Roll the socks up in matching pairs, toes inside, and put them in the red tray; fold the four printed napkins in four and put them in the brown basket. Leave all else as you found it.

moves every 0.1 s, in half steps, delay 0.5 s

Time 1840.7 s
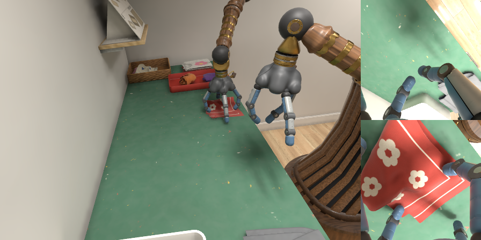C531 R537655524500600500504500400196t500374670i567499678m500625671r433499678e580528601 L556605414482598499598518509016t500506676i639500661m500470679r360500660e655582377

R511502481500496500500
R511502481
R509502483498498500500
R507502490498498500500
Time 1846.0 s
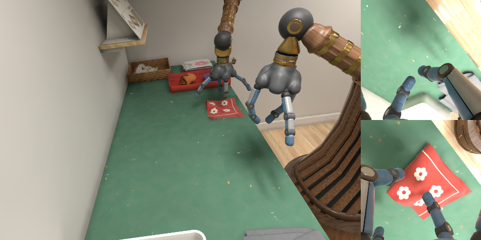C531 R540641537499600506509506401050t500445679i639500661m500514681r362500661e581515612 L556605413482598499598518509016t500506676i639500661m500470679r360500660e655582377

R502514500
R502508500
hold
hold
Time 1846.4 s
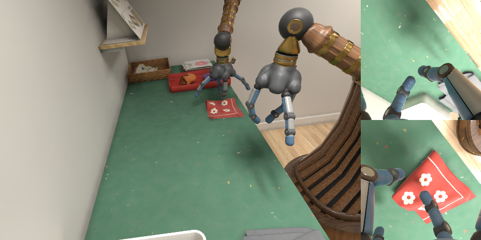C531 R540643541499600507509507401045t500445679i639500661m500510679r362500661e582516613 L556605414482598499598518509016t500506676i639500661m500470679r360500660e655582377

R502508500
R502518500
R502520500
R502520500
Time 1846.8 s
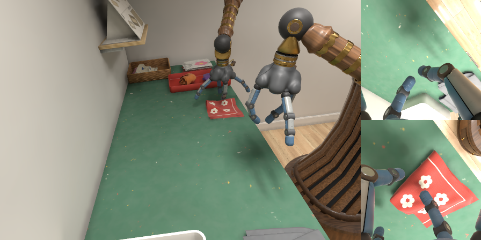C531 R540645541499600507509508401045t500445679i639500661m500510679r362500661e582518612 L556605413482598499598518509016t500506676i639500661m500470679r360500660e655582377

R502520500e497512488
R502520500e495510486
R502520502
R502518502
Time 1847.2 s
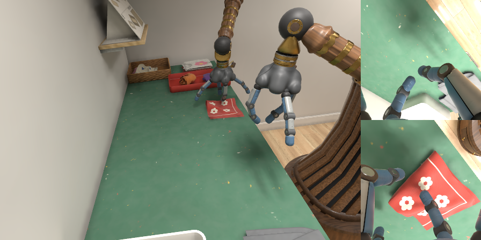C531 R540648541499600508509508401045t500445679i639500661m500510679r362500661e582520611 L556605413482598499598518509016t500506676i639500661m500470679r360500660e655582377

R502510500
hold
hold
Rt500513500
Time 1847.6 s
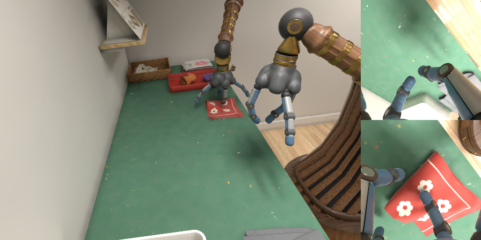C531 R540653540499600508509508401045t500445679i639500661m500510679r362500661e582523610 L556605413482598499598518509016t500506676i639500661m500470679r360500660e655582377

Rt500509504
Rt500510504
Rt500510503
Rt500511502
Rt500511502
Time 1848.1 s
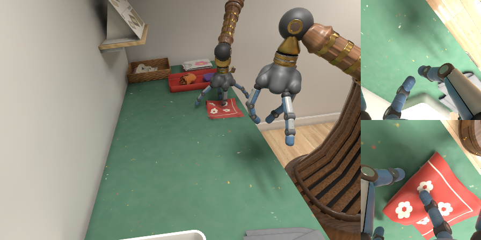C531 R540655540499600507509508401044t500446679i639500661m500509678r362500661e582524609 L556605413482598499598518509016t500506676i639500661m500470679r360500660e655582377

Rt500512501
Rt500513499
Rt500516497
Rt500518495
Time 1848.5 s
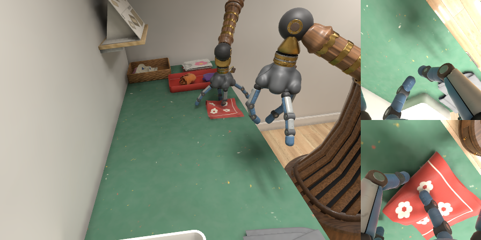C531 R540655540499600507509507401029t500461683i639500661m500509678r362500661e582524609 L556605413482598499598518509016t500506676i639500661m500470679r360500660e655582377

Rt500514496
Rt500511497
Rt500511497
Rt500512496
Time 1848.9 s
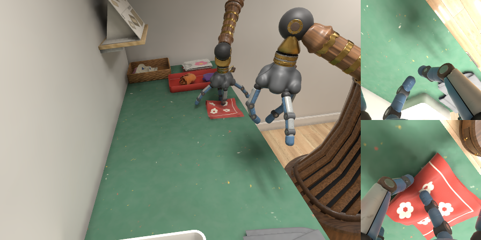C531 R540654541499600509509509401020t500470686i639500661m500509679r362500661e582523609 L556605414482598499598518509016t500506676i639500661m500470679r360500660e654582377

Rt500512495
Rt500513495
Rt500514494
Rt500513495
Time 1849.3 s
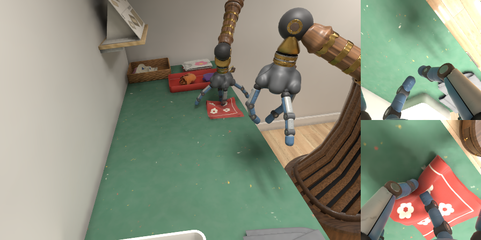C531 R539654541499600509509509401011t500480684i639500661m500510679r362500661e582523609 L556605414482598499598518509016t500506676i639500661m500470679r360500660e655582377

Rt500512495
hold
hold
hold
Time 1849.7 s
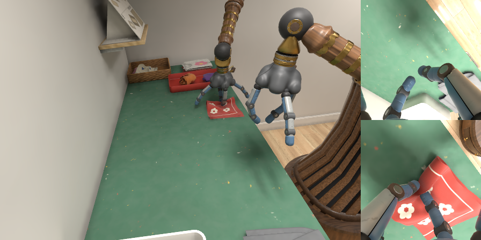C531 R540654541499600508509508401005t500486683i639500661m500511679r362500661e582523609 L556605414482598499598518509016t500506676i639500661m500470679r360500660e655582377

hold
Rt500515490m500489493
Rt500508494
hold
Rt500507494m500489493
hold
Rm499490493
Rm499490493
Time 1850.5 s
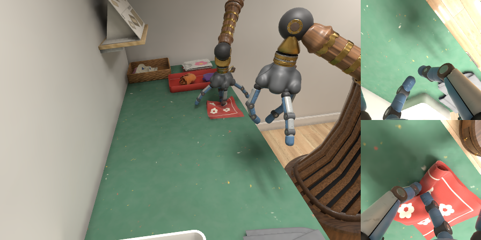C531 R540654541499600508509508401000t500491681i639500661m500510678r362500661e582524609 L556605414482598499598518509016t500506676i639500661m500470679r360500660e655582377

hold
Rm500489492
hold
hold
hold
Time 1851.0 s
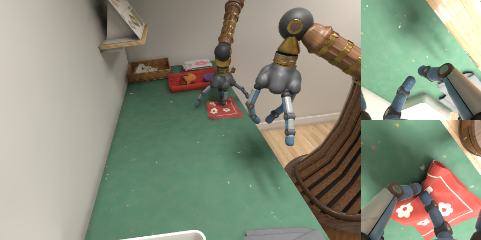C531 R540655540499600508509508401000t500489679i639500661m501508676r362500661e582524609 L556605413482598499598518509016t500506676i639500661m500470679r360500660e655582377

hold
R502488500498500500500
R502476500
R502472500496500500500
R500474498496500498500
R500474498496500498500
R502474498496500500500
R502472500496500500500
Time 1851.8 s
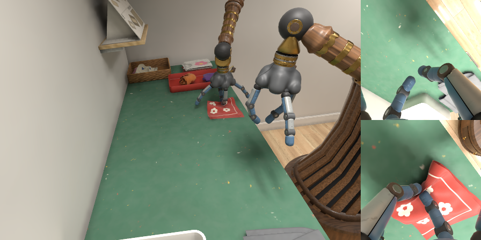C531 R540652540499600507509507401000t500489679i639500661m501508676r362500661e583522611 L556605413482598499598518509016t500506676i639500661m500470679r360500660e655582377

R502472500496500498500e501484508
R502474498496500498500e501484508
R502474496496500500500e500488506
R503472492
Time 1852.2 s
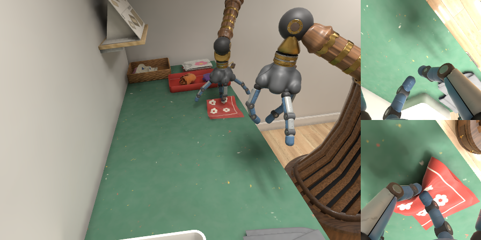C531 R540647540499600503509503400000t500489679i639500661m501508676r362500661e584520614 L556605413482598499598518509016t500506676i639500661m500470679r360500660e655582377

R503470486
R503468484
R503468482
R503468482
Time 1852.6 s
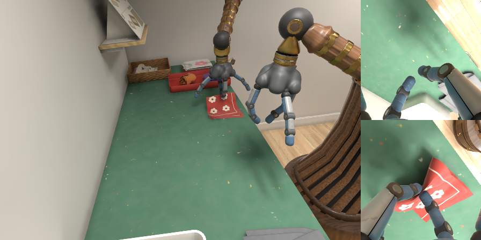C531 R540641539500600500509500400000t500489679i639500661m501508676r362500661e584516616 L556605414482598499598518509016t500506676i639500661m500470679r360500660e655582377

R503472484
R503482490
hold
hold
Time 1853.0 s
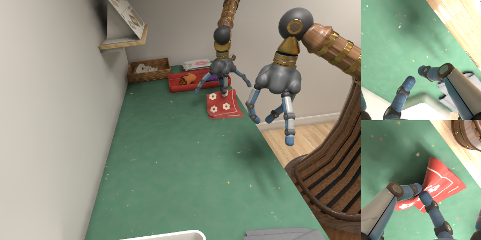C531 R540634536500600500509500400000t500489679i639500661m501508676r362500661e583513616 L556605413482598499598518509016t500506676i639500661m500470679r360500660e655582377

hold
hold
R501512510
R501524518e502510500
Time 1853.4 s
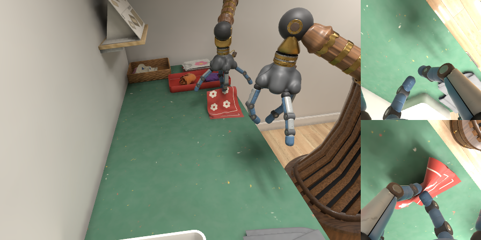C531 R540631533500600500509500400000t500489679i639500661m501508676r362500661e582511615 L556605413482598499598518509016t500506676i639500661m500470679r360500660e655582377

R501528520
R499528520
R499530520
R499528520
R499524520
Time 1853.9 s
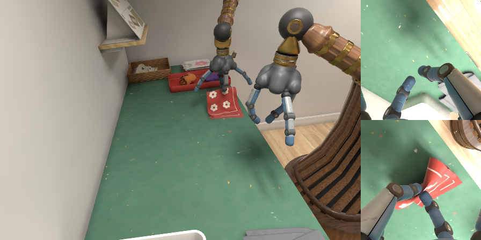C531 R540634535500600500509500400000t500489679i639500661m501508676r362500661e583512616 L556605413482598499598518509016t500506676i639500661m500470679r360500660e655582377

R501522520
R501522520
R499524520
R499522520e504510500
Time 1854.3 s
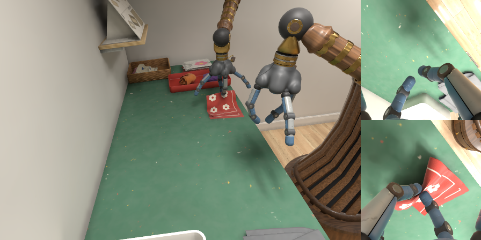C531 R540640539500600500509500400000t500489679i639500661m501508676r362500661e585516617 L556605414482598499598518509016t500506676i639500661m500470679r360500660e655582377

R501522520e504506502
R501518518
R501516516
R499516516
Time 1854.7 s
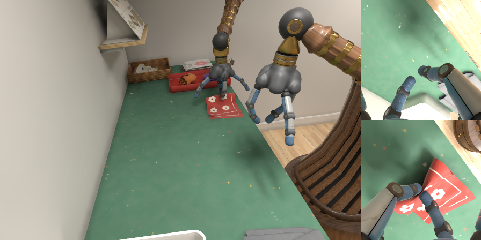C531 R539646544500600500509500400000t500489679i639500661m501508676r362500661e587519618 L556605414482598499598518509016t500506676i639500661m500470679r360500660e655582377

R501514514
R501506508
hold
R502498500
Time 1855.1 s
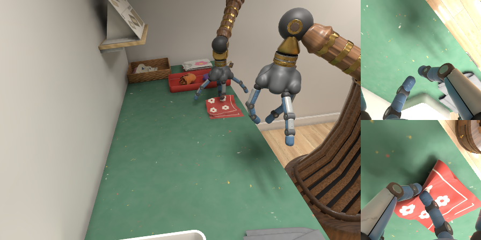C531 R539650548500600500509500400000t500489679i639500661m501508676r362500661e588521619 L556605414482598499598518509016t500506676i639500661m500470679r360500660e655582377

hold
Rt500493500m499500502
Rt500490500
Rt500490500
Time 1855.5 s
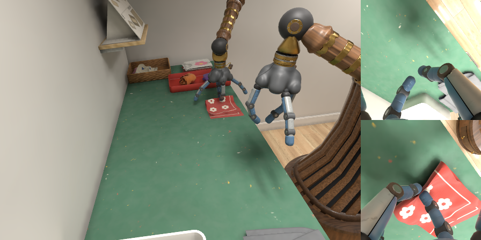C531 R539652550500600500509500400000t500489679i639500661m501508676r362500661e588522620 L556605414482598499598518509016t500506676i639500661m500470679r360500660e655582377

Rt500489499m500502502
Rt500489499
Rt500489499
Rt500487499
Rt500485500
Rt500482501
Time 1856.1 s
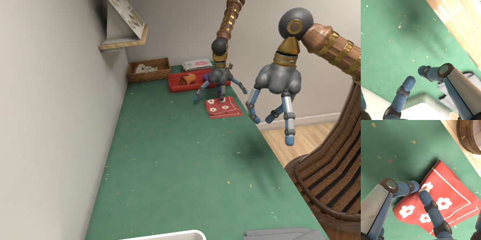C531 R539652550500600500509500400010t500479679i639500661m500508678r362500661e588522620 L556605414482598499598518509016t500506676i639500661m500470679r360500660e655582377

Rt500480501
Rt500482501
hold
Rt500495500
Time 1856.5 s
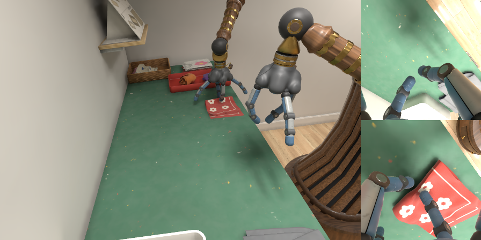C531 R539652550500600500509500400026t500464677i639500661m500510679r362500661e588522620 L556605414482598499598518509016t500506676i639500661m500470679r360500660e655582377

hold
R502492498
R502484496
R502480494
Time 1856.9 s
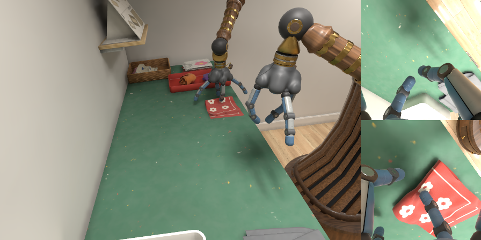C531 R539652550500600500509500400050t500440679i639500661m500510679r362500661e588522620 L556605414482598499598518509016t500506676i639500661m500470679r360500660e655582377

R504482494
R505478488
R505474484
R503472482
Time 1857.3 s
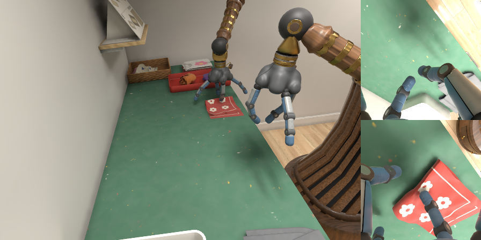C531 R539651549500600500509500400053t500438679i639500661m500510679r362500661e588521620 L556605414482598499598518509016t500506676i639500661m500470679r360500660e655582377

R503472480
R503472482e487484489
R505476484
R505484490
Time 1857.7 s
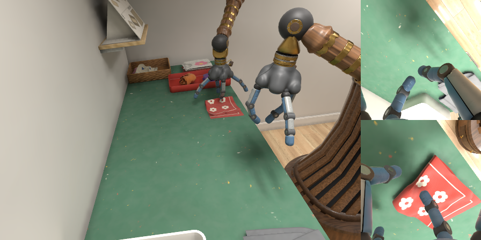C531 R539646547500600500509500400053t500438679i639500661m500510679r362500661e588519620 L556605414482598499598518509016t500506676i639500661m500470679r360500660e655582377

R502494496
hold
hold
Rt500483500i493500505m500507501r508500506
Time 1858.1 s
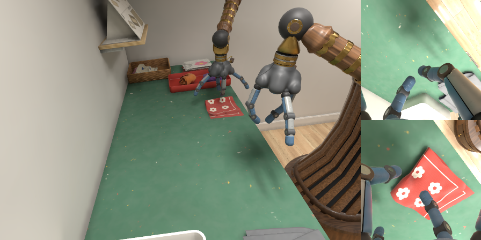C531 R539641543500600500509500400053t500438679i639500661m500510679r362500661e586515619 L556605413482598499598518509016t500506676i639500661m500470679r360500660e655581377

Rt500483501i487500509r512500509
Rt500473498i484500510m500507501r516500510
Rt500478498i484500509m500517507r517500509
Rt500482498i483500508m500517507r517500508
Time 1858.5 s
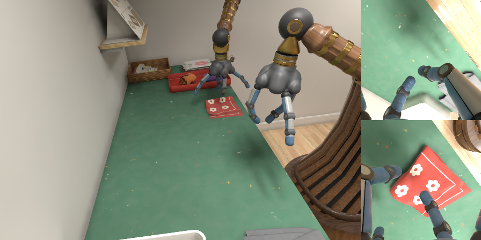C531 R539640542500600500509500400053t500438679i639500661m500510679r362500661e586515619 L556605414482598499598518509016t500506676i639500661m500470679r360500660e655582377

Rt500488499i483500507m500518506r517500507
Rt500490499i483500506m500518504r518500506
Rt500491499i482500505m500518504r518500505
Rt500491499i482500505m500519503r518500504
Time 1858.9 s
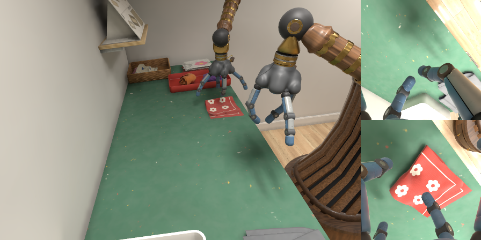C531 R539640542500600500509500400091t500409678i623500671m500520681r377500672e586515619 L556605414482598499598518509016t500506676i639500661m500470679r360500660e655582377

Rt500492499i482500504m500518502r518500503
Rt500492498i485500502m500515500r514500502
Rt500492498i489500501m500514500r511500500
Rt500492497i492500500m500513499r508500500
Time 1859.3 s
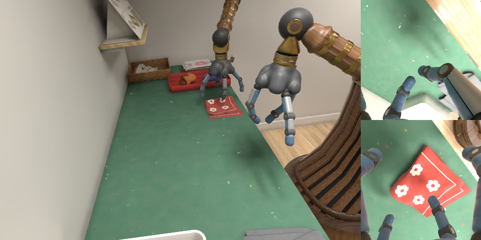C531 R539640542500600500509500400129t500394677i602500679m500543689r399500680e586515619 L556605414482598499598518509016t500506676i639500661m500470679r360500660e655582377

R504498494500498500500t500492497i493500499m500514499r507500499
R503500486500496500500t500492497m500513499r506500499
R501500484500496500500t500493497i495500499m500513498r505500499
R501500484500496500500t500494497i495500498m500512497r505500498
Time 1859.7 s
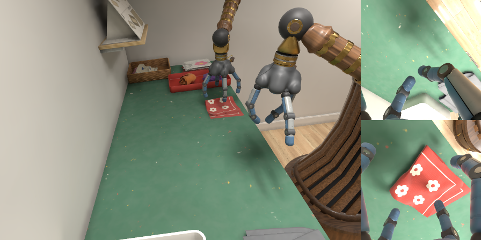C531 R539640542500600500509500400160t500384675i583500683m500563690r418500683e586515619 L556605414482598499598518509016t500506676i639500661m500470679r360500660e655582377

R503500484500496500500i495500498m500511497r505500498
R503500486500496500500i495500498m500513497r505500498
R503500486500496500500i496500498m500514496
R503500484500496500500t500501500i497500499m500513496
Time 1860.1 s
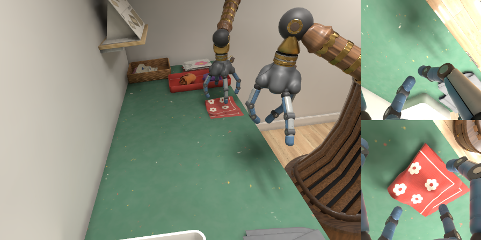C531 R539640540500600500511500401186t500373671i576500682m500579689r426500681e585515617 L556605414482598499598518509016t500506676i639500661m500470679r360500660e655582377

R503500484500496500500m500512496r501500500
R501500484500496502500m500513495
R501500484500496502500m500512495
R503500486500494500500m500511495
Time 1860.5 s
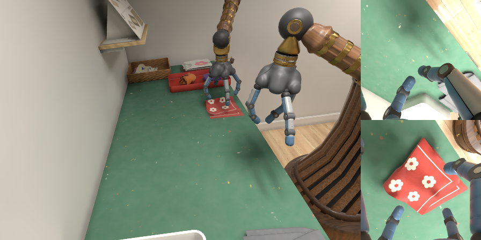C531 R539641537500600500514500401196t500370669i569500679m500594685r432500679e583516615 L556605413482598499598518509016t500506676i639500661m500470679r360500660e655582377

R503500486m500511494e491500485
R501500484498496500500t500500501m500511494e491500485
R501500486500496500500m500510494
R501500486500496500500
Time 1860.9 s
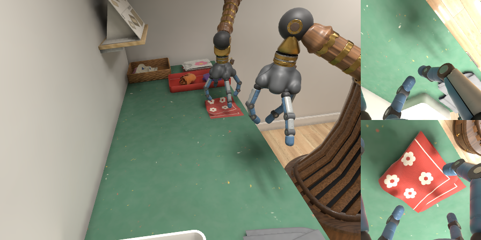C531 R539641533500600500518500402196t500371669i568500679m500609680r432500679e582517612 L556605413482598499598518509016t500506676i639500661m500470679r360500660e655582377

R501500484500496500500t500501500
R503502486500496500500
R503510492t500501500
R502518498t500501500
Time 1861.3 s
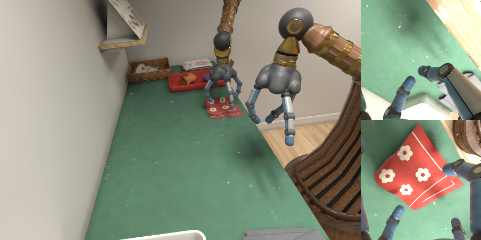C531 R539641530500600500521500402196t500371670i568500679m500622673r433500679e580517609 L556605413482598499598518509016t500506676i639500661m500470679r360500660e655582377

R502522502
R502522502t500501500
R502512500
R502502500
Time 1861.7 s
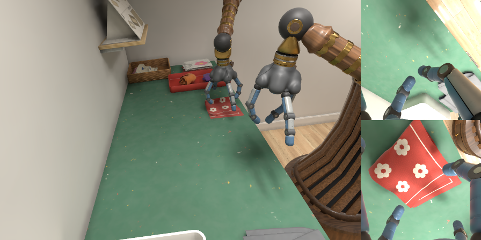C531 R539643527500600500524500403196t500372670i567500679m500625671r433500679e579518607 L556605413482598499598518509016t500506676i639500661m500470679r360500660e655582377

hold
hold
R502508500
R502520500
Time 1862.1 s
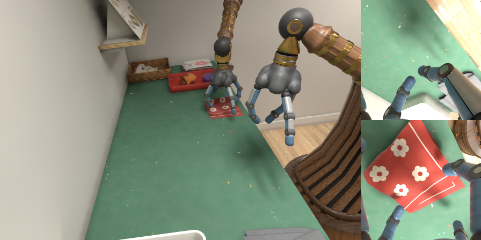C531 R539647527501600500524500403196t500373670i567500679m500625671r433500679e580521606 L556605413482598499598518509016t500506676i639500661m500470679r360500660e655582377

R502524500
R500522500e497512486
R502522500
R502520500
R502512494500502502500
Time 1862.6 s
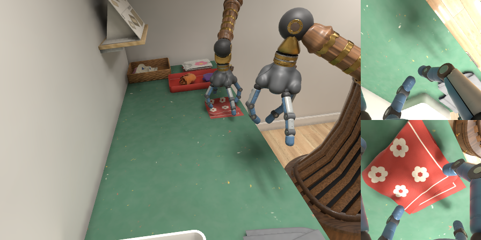C531 R539649527500600500524500403196t500373670i567500679m500625671r433500679e580523605 L556605413482598499598518509016t500506676i639500661m500470679r360500660e655582377

R503502486500504502500
R503502480500506500500
R503502478498506500500
R505502480498506502500
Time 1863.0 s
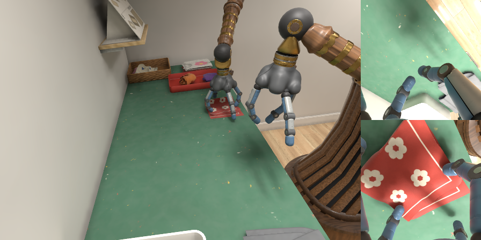C531 R539655527501600500524500403196t500373670i568500679m500625671r433500679e580526603 L556605413482598499598518509016t500506676i639500661m500470679r360500660e655582377

R507502480500506502500
R507502480500506500500
R505502480500506500500
R505502480498506500500
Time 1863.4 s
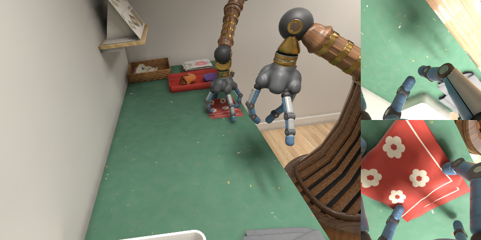C531 R539655523501600500520500402196t500373670i568499679m500625671r433499679e579527601 L556605413482598499598518509016t500506676i639500661m500470679r360500660e655582377

R505502478498506500500e495506480
R505502480
R505502482500504500500
R505502488
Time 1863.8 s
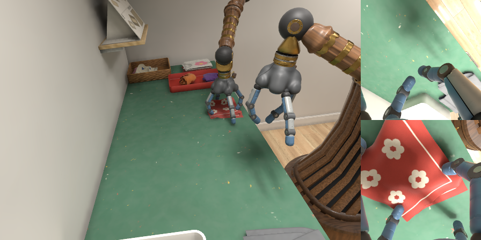C531 R540654519500600501515500401196t500373670i567498678m500625671r433498679e578528598 L556605413482598499598518509016t500506676i639500661m500470679r360500660e655582377

hold
hold
hold
hold
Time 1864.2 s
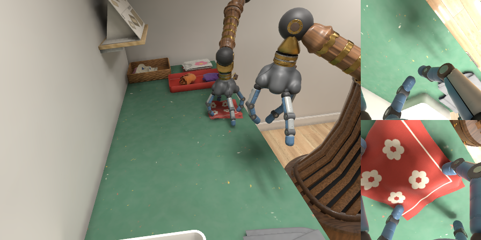C531 R540654515500600500512500401196t500373670i567498679m500625671r433498679e577529595 L556605413482598499598518509016t500506676i639500661m500470679r360500660e655581377

R504494498
R504484498
R504478500
R502476502
R502474506500502502500
R503470508
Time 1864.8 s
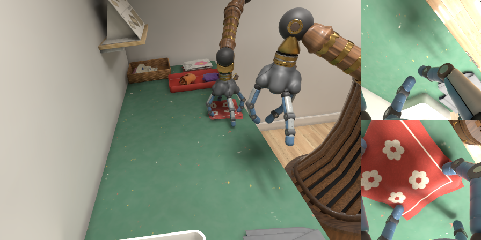C531 R540654514500600500511500401196t500373670i567499679m500625671r433499679e577529595 L556605413482598499598518509016t500506676i639500661m500470679r360500660e655581377

R503468510e497480510
R503468508500502498500e497478510
R501470508e499482510
R503472508e501488510
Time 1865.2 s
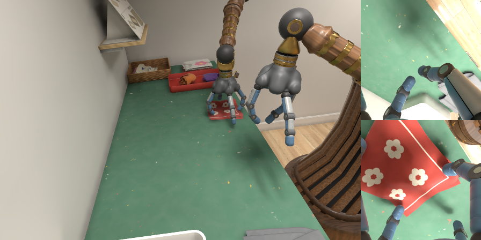C531 R540650514500600500511500401196t500373670i567500679m500625671r433500679e577526597 L556605413482598499598518509016t500506676i639500661m500470679r360500660e655581377

R503482508500500500500e500492506
Re498496498
hold
hold
